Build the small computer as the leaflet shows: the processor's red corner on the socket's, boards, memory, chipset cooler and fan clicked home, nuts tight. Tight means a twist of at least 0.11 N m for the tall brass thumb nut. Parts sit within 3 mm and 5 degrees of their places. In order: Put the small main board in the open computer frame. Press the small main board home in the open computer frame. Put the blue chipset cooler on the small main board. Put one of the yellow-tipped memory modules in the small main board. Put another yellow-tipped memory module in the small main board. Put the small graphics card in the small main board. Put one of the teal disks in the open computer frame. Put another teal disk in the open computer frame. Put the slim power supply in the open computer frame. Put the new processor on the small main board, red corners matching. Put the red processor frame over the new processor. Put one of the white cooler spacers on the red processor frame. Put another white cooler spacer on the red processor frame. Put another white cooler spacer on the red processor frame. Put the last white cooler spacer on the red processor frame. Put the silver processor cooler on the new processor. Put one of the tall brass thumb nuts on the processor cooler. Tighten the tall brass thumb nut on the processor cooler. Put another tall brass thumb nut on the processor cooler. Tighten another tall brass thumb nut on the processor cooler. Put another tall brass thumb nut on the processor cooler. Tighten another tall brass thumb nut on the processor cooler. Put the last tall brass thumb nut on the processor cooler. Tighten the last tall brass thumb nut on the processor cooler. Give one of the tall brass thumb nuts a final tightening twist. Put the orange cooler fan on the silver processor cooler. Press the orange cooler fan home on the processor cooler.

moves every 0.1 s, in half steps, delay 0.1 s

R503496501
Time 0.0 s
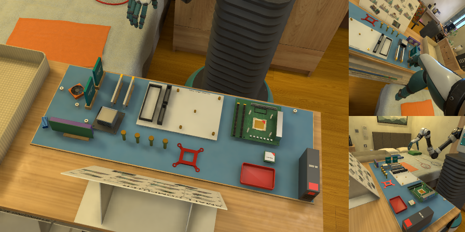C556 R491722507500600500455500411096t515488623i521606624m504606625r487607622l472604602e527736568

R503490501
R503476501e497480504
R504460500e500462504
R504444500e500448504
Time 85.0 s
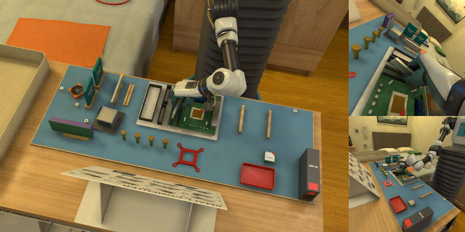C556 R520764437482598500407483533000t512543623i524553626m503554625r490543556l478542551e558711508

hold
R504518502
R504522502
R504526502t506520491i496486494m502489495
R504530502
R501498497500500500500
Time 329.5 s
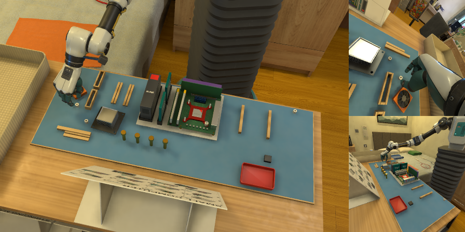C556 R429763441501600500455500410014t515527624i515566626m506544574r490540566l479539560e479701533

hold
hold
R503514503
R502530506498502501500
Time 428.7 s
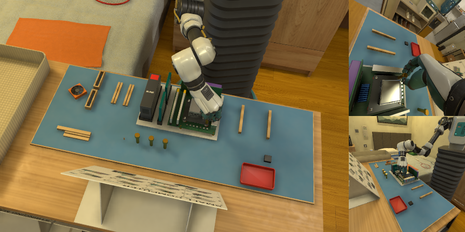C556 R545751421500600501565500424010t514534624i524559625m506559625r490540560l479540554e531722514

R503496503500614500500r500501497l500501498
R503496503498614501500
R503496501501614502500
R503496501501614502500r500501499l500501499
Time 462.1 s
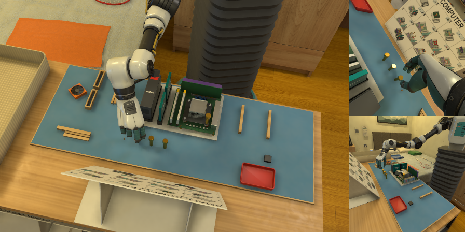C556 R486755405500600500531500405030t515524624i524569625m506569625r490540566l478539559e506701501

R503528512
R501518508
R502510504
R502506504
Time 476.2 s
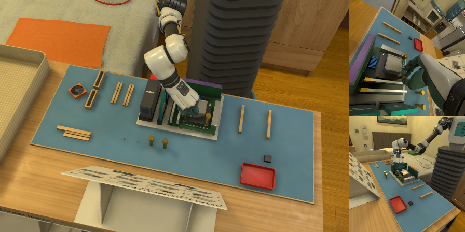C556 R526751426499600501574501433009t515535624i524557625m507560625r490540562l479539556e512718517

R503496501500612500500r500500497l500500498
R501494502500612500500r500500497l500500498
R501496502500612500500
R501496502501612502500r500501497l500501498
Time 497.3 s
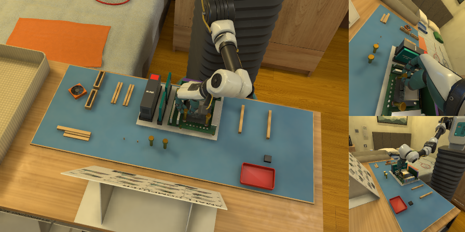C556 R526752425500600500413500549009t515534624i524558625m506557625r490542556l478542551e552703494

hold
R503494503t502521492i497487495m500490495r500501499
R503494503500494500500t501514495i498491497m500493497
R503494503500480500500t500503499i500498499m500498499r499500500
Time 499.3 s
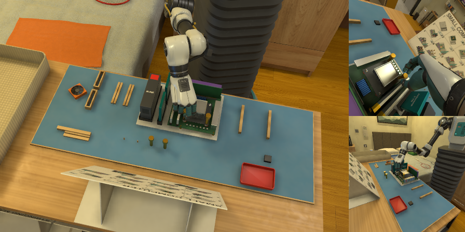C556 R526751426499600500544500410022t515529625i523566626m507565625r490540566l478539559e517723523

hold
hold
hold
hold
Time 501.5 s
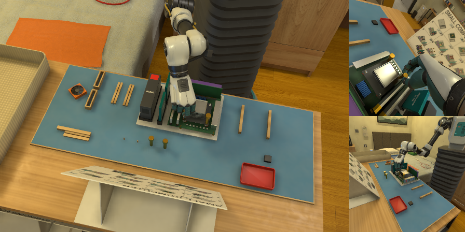C556 R526752426501600501512501401008t512535624i524558625m505559625r490540561l479540556e524726525

R502496499499582503500
R502496499499582503500t508524491r500501497l500501498
R503496501500580500500
R502496499500580500500t509524491r500501498l500501498
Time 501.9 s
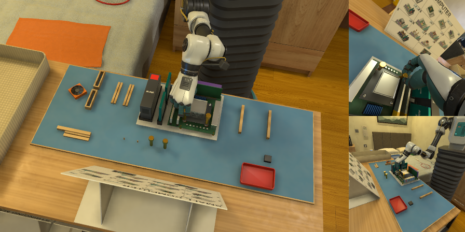C556 R526752426501600500457500410008t511536624i524558625m507559625r490541558l478540553e539728524

R502496499501580502500
R503496501501582502500r500501498l500501498
R503496501500582500500
R500496500500582500500t510524490m499488494r499501499
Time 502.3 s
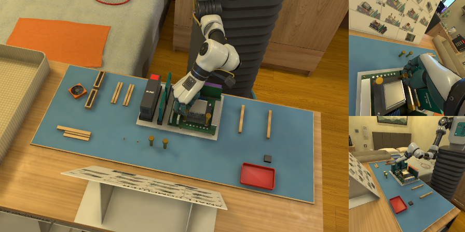C556 R527752425501600500415500447008t511536624i524557625m507560625r490542556l478542551e548724517

R501496502503582501500
R501496502503578501500t512524490r499501500
R501494502500558500500
R500494504500540500500t514524491m499487494r500501500
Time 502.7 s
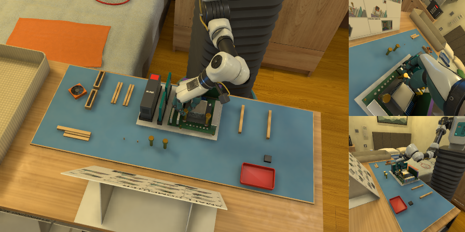C556 R527752425500600500400500495007t509536624i524557625m507560625r490543556l478542551e552716506

R502496504500496500500
Rt515524491i497490496
hold
Rt515524490
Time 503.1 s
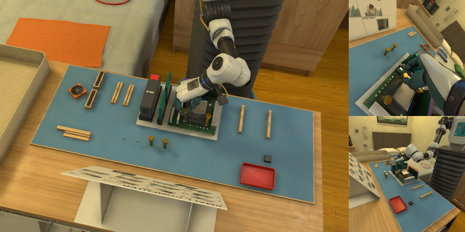C556 R527752425500600500400500493008t511536624i524557625m507560625r490543556l478542551e552716507

hold
hold
R501494502500512500500
R501494502500524500500t516524490i497489495m499487493
R501494502500532500500
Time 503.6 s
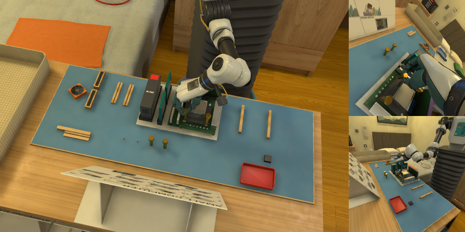C556 R527752425500600500400500500008t511536624i524557625m507560625r490543556l478542551e552715505

R501494502500534500500
R501494502500534500500
R499494503500534500500
R499494503500526500500
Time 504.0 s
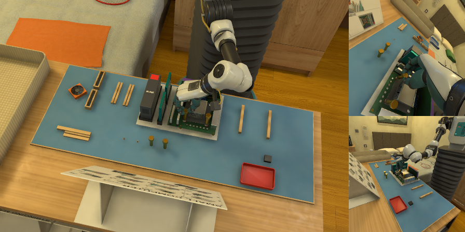C556 R527752425500600500403500523008t511536624i524557625m507560625r490543556l478542551e553710500

R501492502500518500500
R501492502498514501500
R499494503498514501500
R499494503500512500500
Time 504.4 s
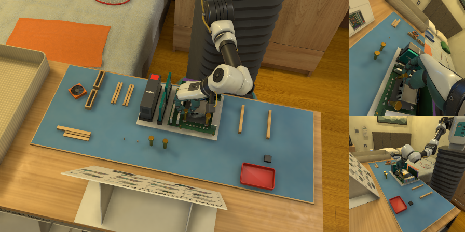C556 R526752425500600500406500533008t510536624i524557625m507560625r490543556l478542551e552707497

R502496504500498500500i497489496m498486493
hold
hold
R501496502500500500500i496488495
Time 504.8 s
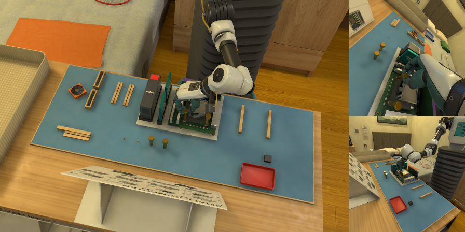C556 R527752425500600500405500532007t510536624i524557625m505559624r490543556l478542551e552708498

hold
Rt512516495i497492497m500492497
R502496504t503504499i500498499m500498499
Rt500499500i501501500m500501500
Rt501497500i501504500m500504500
Rt502493500i500507500m500507500r500500501l500500501
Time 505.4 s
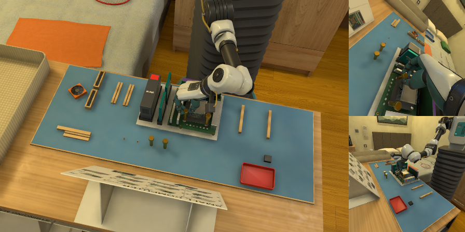C556 R526752425500600500405500532012t509533624i525559625m505560625r490543556l478542551e552708498

Rt504492500i500508500m501508500r500497503l500499504
Rt504494500i499505500m501503500r500497504l500499503
Rt503498500r500500504l501498505
Rr500500503l500500503
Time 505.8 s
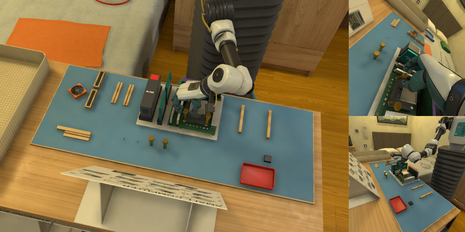C556 R526752425500600500405500532025t514526624i524566625m506566625r490541560l478540555e552707498

Rt501501500l500500503
Rr500500502l500500502
Rr500500502
Rr500500502
Rr500500502l501500501
Rr500500502
hold
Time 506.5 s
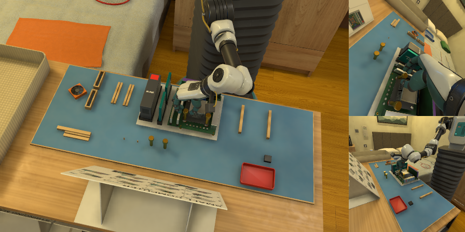C556 R526752425500600500405500532024t515527624i524566625m506566625r490541565l479540559e552707498

Rl500499501
hold
R503496503
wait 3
R501484502500488500500
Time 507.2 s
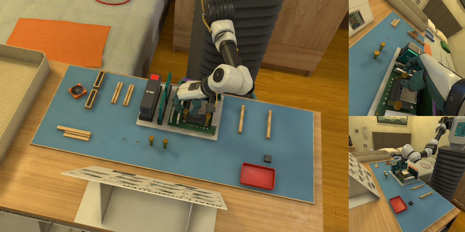C556 R527752425500600500405500532024t515527624i524566625m506566625r490541565l478539560e553707498

R501474502500476500500
R502468504500470500500
R502472504500472500500
R501478502498478501500
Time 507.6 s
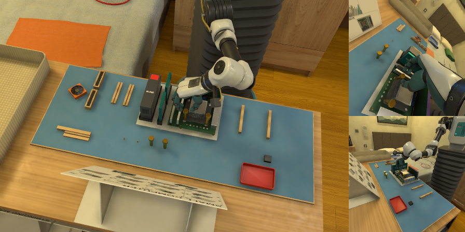C556 R527747425501600500401501514024t515527624i524566625m506566625r490541565l478539560e553711501

R501486502499486503500
hold
hold
hold
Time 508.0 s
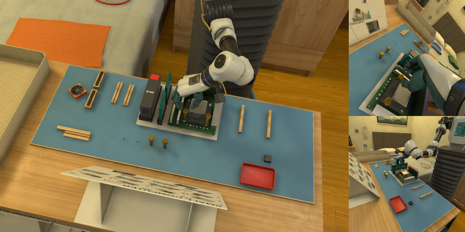C556 R527745425500600500400500508024t515527624i524566625m506566625r490541565l478539560e553712503

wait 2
R484492487500488500500t500497500i500503500m500503500
R464492471500474500500
R449498460499466498500
R446508459499464498500
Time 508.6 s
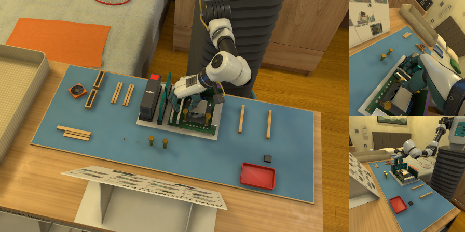C556 R522745421500600500400500497029t515525624i524569625m506568625r490541565l478539560e548712501

R446512457500464500500
R449514460500464500500
R449516460498464501500
R449518460498464501500
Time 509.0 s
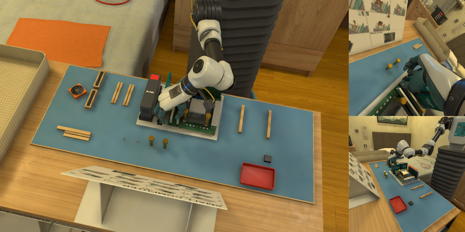C556 R510749412501600501404501471030t514524624i524569625m506569625r490541565l478539560e540710499

R449518460498464501500
R452516461498466501500
R464512470498474501500
R478506483500486500500
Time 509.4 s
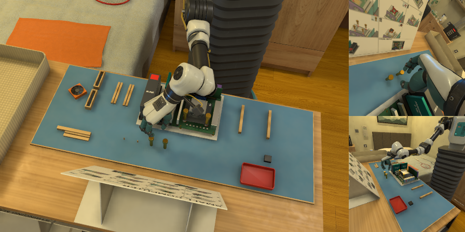C556 R500753404500600501414501449030t514524624i524569625m506569625r490541565l478539560e533706496

R493500494498494501500
R500496500498498501500
hold
R502496504
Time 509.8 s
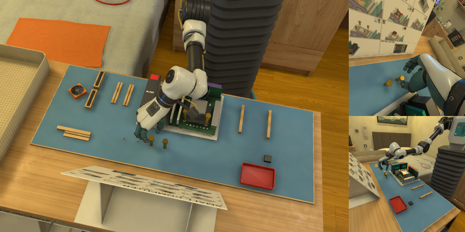C556 R498754402500600501416500445030t514524624i524569625m506569625r490541565l478539560e533705495

hold
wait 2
R501512508
R501528513
R500532511
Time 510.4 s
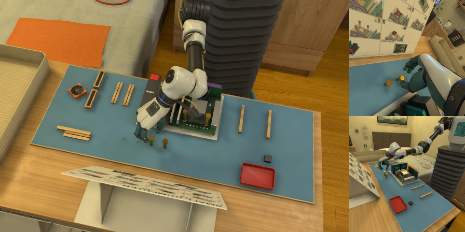C556 R498756403500600501416500445030t514524624i524569625m506569625r490541565l478539560e532707496

R502520504498498501500
R501510502
R502506504
hold
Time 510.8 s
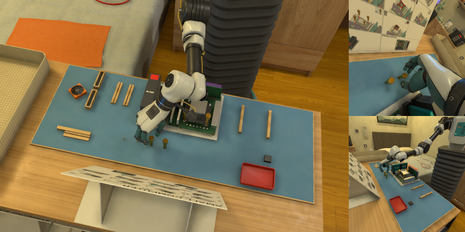C556 R498761403500600500417500445030t514524624i524569625m506569625r490541565l478539560e533707497

hold
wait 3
Rt501505500i500496500m500496500
hold
Rt500505500
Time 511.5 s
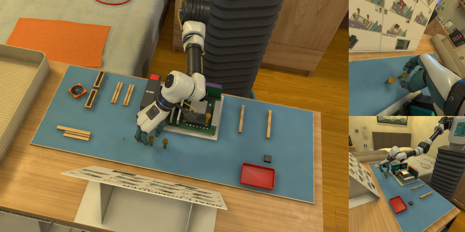C556 R498761403500600500417500445024t515528624i524566625m506566625r490541565l478539560e533707497

Rt500504500i500496500m500496500
Rt500503500
Rt500503500i500496500m500496500
Rt500504500i500496500m500496500
